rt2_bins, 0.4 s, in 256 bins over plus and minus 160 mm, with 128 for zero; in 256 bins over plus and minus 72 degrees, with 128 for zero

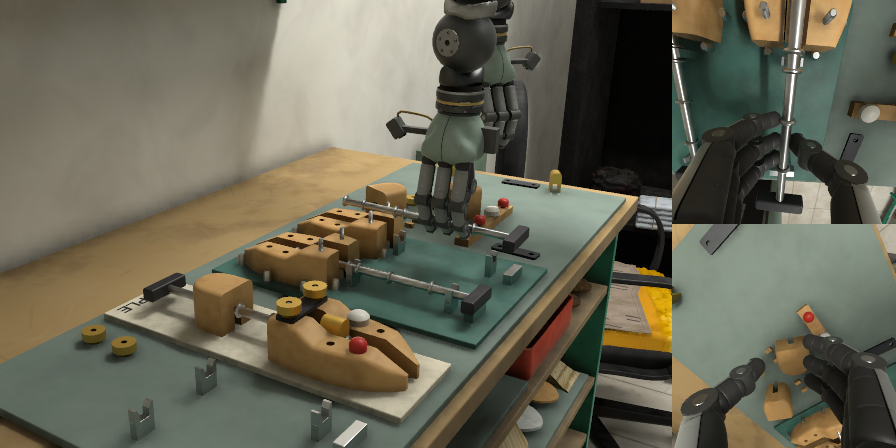R 504 -348 1037, 0 1 -100, -84 54 0, 38, tips 0 -29 145, 23 28 147, 0 27 147, -23 28 147. L 430 -84 982, 1 0 -100, 0 -100 0, 4, tips 0 13 145, 23 -12 147, 0 -9 146, -23 -9 147. Base. Camera 52 790 1320, 51 -79 -34, -84 -54 1

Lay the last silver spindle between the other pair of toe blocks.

0 128 128 128 128 128 128 177 128 128 128 128 128 128 128 128 128 128 128 128 128 128 120 128 128 128 255 128 128 128 128 128 128 128 128 128 128 128 128 128 128 128
